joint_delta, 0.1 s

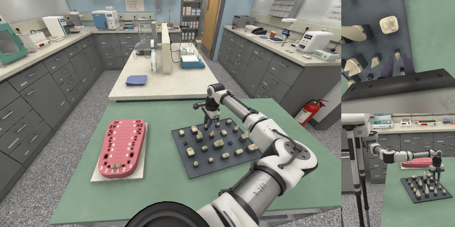R joints 68 90 -91 85 90 -89 -85, 762 -250 58, 0 -1 -100, 98 21 0, 26. Torso joints 669. Base. Head -3 42. Camera 253 -5 608, 74 -5 -67, -6 -100 0

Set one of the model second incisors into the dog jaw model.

R502489489502490512501500 T504 B500500500 E500500
